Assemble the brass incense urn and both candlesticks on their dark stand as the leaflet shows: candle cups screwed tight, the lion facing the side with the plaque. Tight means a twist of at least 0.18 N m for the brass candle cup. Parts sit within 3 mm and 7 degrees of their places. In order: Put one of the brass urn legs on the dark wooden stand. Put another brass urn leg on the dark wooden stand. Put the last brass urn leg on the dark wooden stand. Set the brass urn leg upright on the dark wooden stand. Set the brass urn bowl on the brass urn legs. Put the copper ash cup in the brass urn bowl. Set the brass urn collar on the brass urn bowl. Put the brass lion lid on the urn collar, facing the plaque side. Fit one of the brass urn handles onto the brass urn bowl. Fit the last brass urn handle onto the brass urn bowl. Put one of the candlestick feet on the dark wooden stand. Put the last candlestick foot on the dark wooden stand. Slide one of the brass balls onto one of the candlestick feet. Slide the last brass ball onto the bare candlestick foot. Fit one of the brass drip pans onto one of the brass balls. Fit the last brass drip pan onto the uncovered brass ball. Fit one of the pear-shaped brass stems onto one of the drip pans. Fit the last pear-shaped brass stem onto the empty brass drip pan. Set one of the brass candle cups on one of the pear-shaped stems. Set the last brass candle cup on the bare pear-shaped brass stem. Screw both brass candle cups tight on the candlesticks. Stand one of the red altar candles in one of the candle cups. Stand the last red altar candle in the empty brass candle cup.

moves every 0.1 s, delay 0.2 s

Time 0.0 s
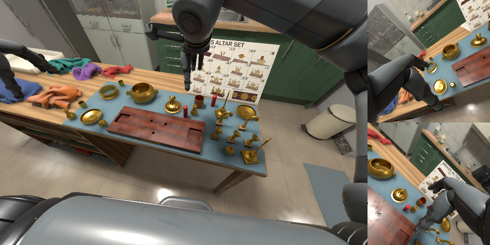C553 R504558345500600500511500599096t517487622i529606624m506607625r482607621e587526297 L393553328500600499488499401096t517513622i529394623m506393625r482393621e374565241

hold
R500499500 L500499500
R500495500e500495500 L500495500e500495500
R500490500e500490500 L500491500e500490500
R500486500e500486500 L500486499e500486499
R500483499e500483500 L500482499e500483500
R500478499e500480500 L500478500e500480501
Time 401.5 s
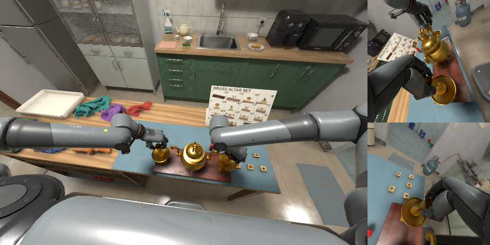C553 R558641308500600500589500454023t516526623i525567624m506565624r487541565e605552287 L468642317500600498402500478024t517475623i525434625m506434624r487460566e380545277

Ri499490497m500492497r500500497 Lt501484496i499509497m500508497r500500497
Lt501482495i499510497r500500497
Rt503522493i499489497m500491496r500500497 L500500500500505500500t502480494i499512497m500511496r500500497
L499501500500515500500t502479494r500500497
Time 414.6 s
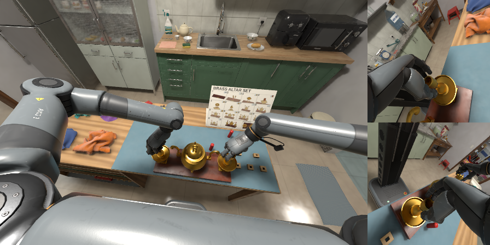C553 R558641308501600500405501468045t516515623i526577625m506576624r487540563e624546259 L467642318500600498576501565044t517484624i526423625m506423625r487460566e413555312

R500495501 L500495500
R500489500t500501500r500500502 L500489500
R501480501500501500500 L499481500500496500500
R502474505500503500500t500503500i500498500m500498500 L499475499500491500500t500502500i500498500m500498500
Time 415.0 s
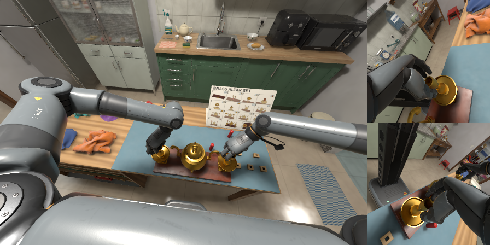C553 R558637308501600500405501468044t517517623i526577625m506577624r487540566e624545258 L467639318500600498576502565044t517484624i526423625m506423625r487460566e413554312

R506477516500507500500t500504500m500499500 L496475499500483500500t500508500i501492500m500492500
R511486528500511500500t501511498i500495499m500495499r500500498 L492478500500474500500t500513500i501487500m500487500
R516503539499514500500t500501500i500499500m500500501r500499500 L487484502500468499500t500516500i502484500m500483500
R519518545500515500500t501507500i500496500m500496500r500500499 L483491503500466499500t500516500i501485500m500483500e475489482
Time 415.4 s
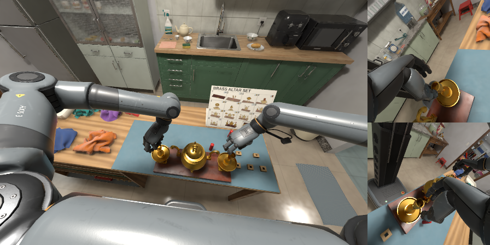C553 R561629317501600500402501480034t517524623i526573624m506574624r487540566e624542257 L465628318500600499552501585064t517493624i527413625m506413625r487460566e407548309

R520527547500516500500t500496501i500500501m500500501r500500501 L479496502499465500500t500516498i502484498m500483500e475488479
R519530546501516500500e490520523 L478499502499464500500t500512497
R519532545501516500500 L478502502500464500500t500507498
R520532545501516500500i500501500m500501500 L477504501500464499500
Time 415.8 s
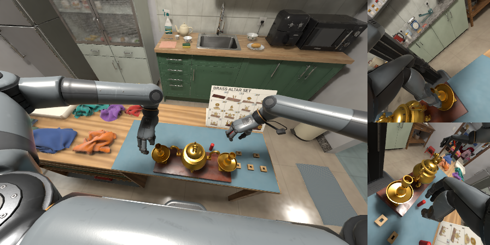C553 R569639334500600499400500501034t517522623i526573625m506573625r487540566e621549265 L457626319501600499507501600096t517510623i529396624m506395625r487460566e396543299

R519534543501516500500 L477507501500465499500
R518533542501515499500 L478507502500465500500
R515531536501513499500e479523521 L478507502500465500500
R512528528501510499500e479519518 L478507501500465500500
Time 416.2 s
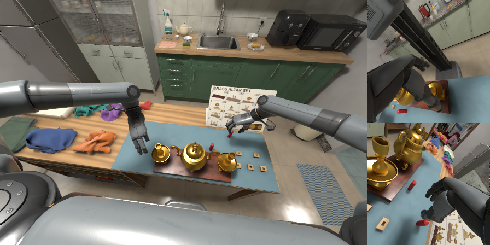C553 R578655356499600499404500527037t517520623i526574625m506574625r487540567e613562276 L446630320501600500448501586096t516513622i529394623m506394625r487460566e386540287

R508520517502507499500 L478507501500465500500
R504512508 L478507501500465500500
R502506502501501499500 L478507501500465500500
L479507501501465499500
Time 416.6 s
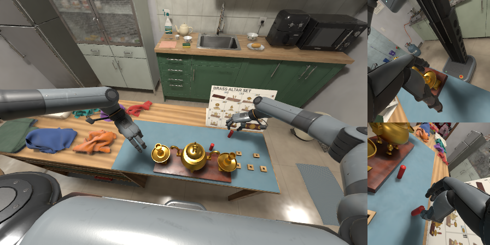C553 R581663363500600500406500535037t517520623i526574625m506574625r487540567e607569282 L437633320500600500411500546096t516513622i529394623m506394625r487460566e380536274

L479508501501465499500
L478508501500465500500
L478507501500465500500
L479507502500465500500
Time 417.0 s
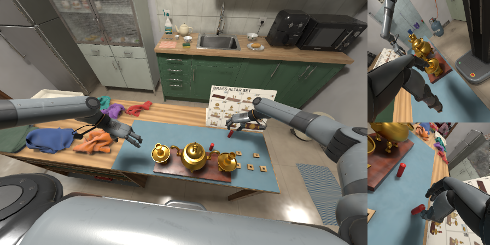C553 R581663362500600500406500535037t517520623i526574625m506574625r487540567e606569282 L427636321500600500400500494096t516513622i529394623m506394625r487460566e377531263

L480507501500466500500
L481507501500469500500
L486505501500477500500
L491503501501485500500
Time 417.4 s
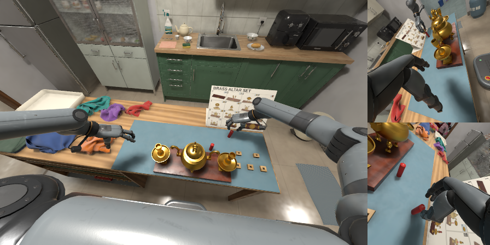C553 R581663363500600500406500535037t517520623i526574625m506574625r487540567e606569282 L420639322500600499413499451096t516513622i529394623m506394625r487460566e377527255

L496501500501493500500
L499500500500498500500
L500500500
hold
